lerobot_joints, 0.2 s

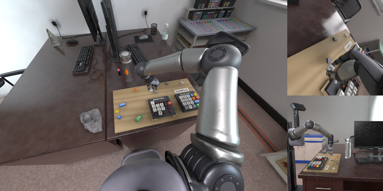R joints 123 27 41 98 99 78 -39, 503 -157 72, -2 17 -99, 11 -98 -17, 7, tips 13 25 105, 13 53 106, 5 37 57, -8 34 51. Torso joints 670. Base. Camera 121 -17 572, 56 -13 -82, -22 -97 0
{"j1.pos": 123.5, "j2.pos": 27.1, "j3.pos": 40.8, "j4.pos": 98.3, "j5.pos": 99.5, "j6.pos": 77.6, "j7.pos": -39.4, "grip.pos": 9, "thumb_x.pos": 12.9, "thumb_y.pos": 25.0, "thumb_z.pos": 104.6, "index_x.pos": 12.7, "index_y.pos": 52.5, "index_z.pos": 105.9, "middle_x.pos": 5.2, "middle_y.pos": 37.1, "middle_z.pos": 56.7, "ring_x.pos": -8.2, "ring_y.pos": 33.8, "ring_z.pos": 50.8, "t1.pos": 670.4, "forward.pos": 0.0, "left.pos": 0.0, "turn_left.pos": 0.0}

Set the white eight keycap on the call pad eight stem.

{"j1.pos": 130.1, "j2.pos": 33.0, "j3.pos": 38.1, "j4.pos": 114.8, "j5.pos": 99.0, "j6.pos": 78.4, "j7.pos": -26.8, "grip.pos": 0, "thumb_x.pos": 13.6, "thumb_y.pos": 33.9, "thumb_z.pos": 102.8, "index_x.pos": 13.8, "index_y.pos": 45.0, "index_z.pos": 103.2, "middle_x.pos": 5.2, "middle_y.pos": 37.1, "middle_z.pos": 54.5, "ring_x.pos": -8.2, "ring_y.pos": 33.8, "ring_z.pos": 49.4, "t1.pos": 670.4, "forward.pos": 0.0, "left.pos": 0.2, "turn_left.pos": 0.0}
